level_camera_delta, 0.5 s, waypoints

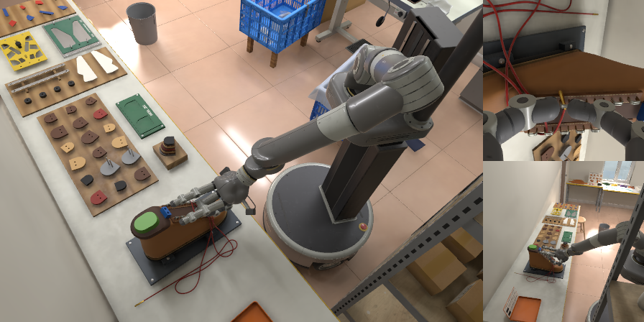R -64 979 474, -65 68 -33, -57 -73 -38, 7, tips 0 -16 158, 30 124 157, 0 14 160, -30 124 157. Base. Camera 1128, 4 82 57, 100 -5 0

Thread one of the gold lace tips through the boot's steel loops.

R495508495500498499501t500500500i500501499m500500500r500500499 B500500500
